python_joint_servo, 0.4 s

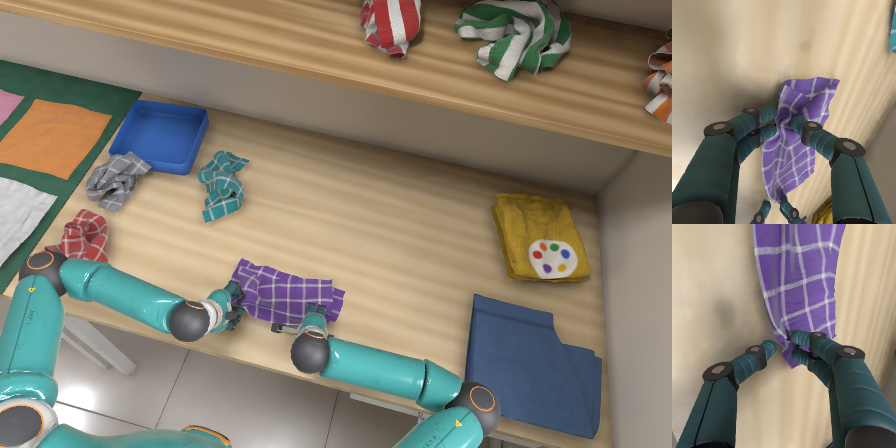R joints 82 60 -60 136 43 -89 87, 469 -108 814, 53 12 -84, 84 4 53, 16, tips 0 -17 146, 12 16 146, -12 16 147. L joints 89 52 -68 133 -138 94 98, 470 77 812, 54 -7 -84, 84 3 54, 15, tips 0 17 146, 12 -15 147, -12 -16 147. Torso joints 380. Base. Camera 101 -195 1842, 53 8 -84, 24 -97 6
right.servo_j([1.426, 1.041, -1.051, 2.380, 0.757, -1.552, 1.516])
right.gripper.move(0.016)
right.move_thumb(0.000, -0.017, 0.146)
right.move_index(0.012, 0.016, 0.146)
right.move_middle(-0.012, 0.016, 0.147)
left.servo_j([1.562, 0.915, -1.189, 2.323, -2.403, 1.639, 1.705])
left.gripper.move(0.015)
left.move_thumb(0.000, 0.017, 0.146)
left.move_index(0.012, -0.015, 0.147)
left.move_middle(-0.012, -0.016, 0.147)
torso.move(0.380)
base.move(0.000, 0.000, 0.000)

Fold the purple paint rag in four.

right.servo_j([1.436, 1.046, -1.036, 2.416, 0.779, -1.584, 1.535])
right.gripper.move(0.023)
right.move_thumb(0.000, -0.021, 0.146)
right.move_index(0.012, 0.020, 0.146)
right.move_middle(-0.012, 0.020, 0.147)
left.servo_j([1.572, 0.913, -1.175, 2.358, -2.383, 1.674, 1.726])
left.gripper.move(0.023)
left.move_thumb(0.000, 0.021, 0.146)
left.move_index(0.012, -0.019, 0.147)
left.move_middle(-0.012, -0.020, 0.147)
